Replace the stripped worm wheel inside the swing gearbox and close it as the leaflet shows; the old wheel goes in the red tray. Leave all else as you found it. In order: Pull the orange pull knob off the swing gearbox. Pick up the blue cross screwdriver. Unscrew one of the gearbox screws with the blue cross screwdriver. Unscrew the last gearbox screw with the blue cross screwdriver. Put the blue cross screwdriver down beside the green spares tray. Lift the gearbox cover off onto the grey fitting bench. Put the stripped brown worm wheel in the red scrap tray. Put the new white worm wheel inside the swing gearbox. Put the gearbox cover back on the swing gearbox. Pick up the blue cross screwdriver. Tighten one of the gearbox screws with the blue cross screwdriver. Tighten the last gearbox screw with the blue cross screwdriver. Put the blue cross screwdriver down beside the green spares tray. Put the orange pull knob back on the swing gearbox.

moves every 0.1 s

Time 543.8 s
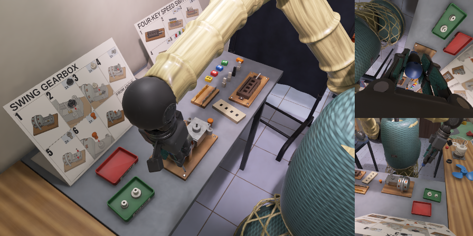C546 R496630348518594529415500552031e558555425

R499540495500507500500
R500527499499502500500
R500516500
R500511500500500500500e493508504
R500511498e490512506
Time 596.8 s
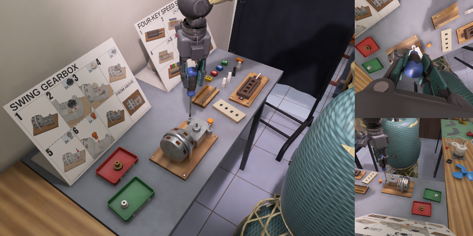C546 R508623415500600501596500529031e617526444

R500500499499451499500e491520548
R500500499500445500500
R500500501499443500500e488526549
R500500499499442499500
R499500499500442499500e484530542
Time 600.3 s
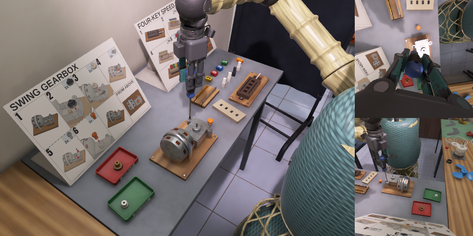C546 R508624415500600500536500407031e582593505

R501502500501552500500e514476495
R500502500501553500500e513477494
R500501500501554500500
R501502499501555500500e515473491
R501502499501556500500
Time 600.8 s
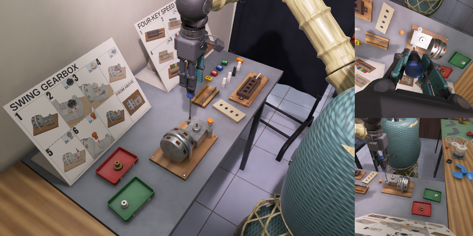C546 R508625415500600500439500421031e590579502

R500502499501555500500e514473488
R500502499501555500500
R500502499501555500500e514473484
R500502499501555500500
R500502500501555500500e514472481
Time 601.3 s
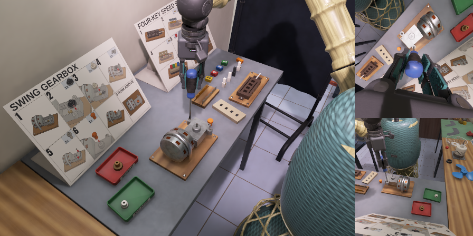C546 R508625415500600500401500514031e598564494

R500502500501556500500
R500502500501557500500e515469475
R500502499501558500500e514470472
R500502499502558500500
R500502499501558499500e514469465
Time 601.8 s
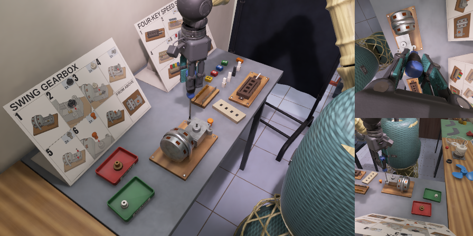C546 R508625415499600499468501595031e607547480

R500502499501558499500
R500502500501558500500e512471459
R501502499501558500500
R500502499501557499500e510473451
R500502499501557499500e508475448
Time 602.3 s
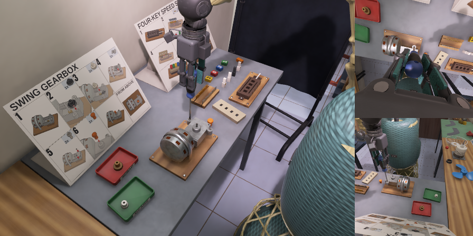C546 R508625415499600499570501571031e614532458

R500502499502558499500e508477444
R501502499502555500500
R501499500502535500500e504489465
R500495500501511499500e500499498
R500495501500486499500e496509529
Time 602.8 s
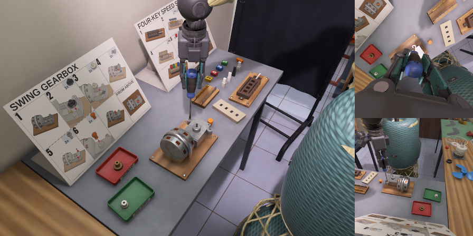C546 R508624414500600500600500504031e618525439

R500497500500467500500e494515543
R500499500500457500500
R500500499499449499500e490522546
R500500499499444499500e487526549
R499500500500443500500
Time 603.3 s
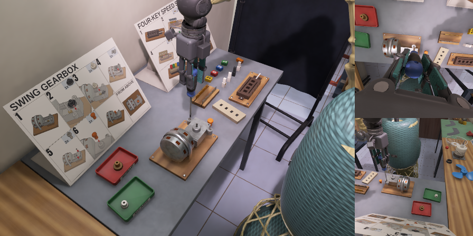C546 R508623414500600500563500577031e613535464

R500500500500444500500e486528541
R500500499499450500500
R499501500499455499500
R500500499500454499500
R500500499500448500500
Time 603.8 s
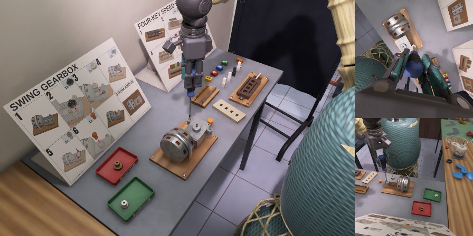C546 R508623414500600500472500596031e606549481

R500500500499444500500
R500500500499442499500e484530525
R500500499500443500500
R500500499500444500500e484529521
R501500500500445500500
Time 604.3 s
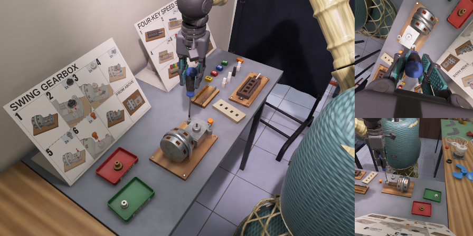C546 R508623414499600500402499520031e598564494

R500501500500445499500e484530517
R500500499500445499500
R499500500499445499500e484528513
R500499500499445499500e484529513
R499500500500445500500
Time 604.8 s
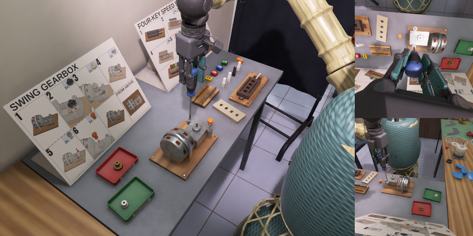C546 R508623415500600500435500424031e590580502

R499501499500445500500e484526508
R500500498500446500500
R500500499500447500500e485526506
R500499499500448499500
R499500500500448499500e485525503
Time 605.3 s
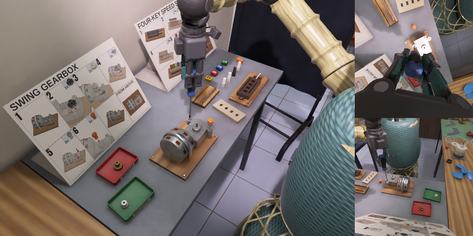C546 R508623415499600500531501405031e581593505

R500500499500463499500
R500500500500485500500
R500499499
hold
hold
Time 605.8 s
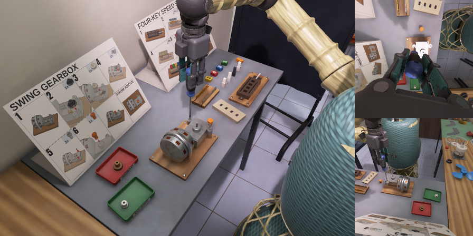C546 R508623415500600500561501421031e579598506

hold
hold
R501500499
hold
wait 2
R500503500
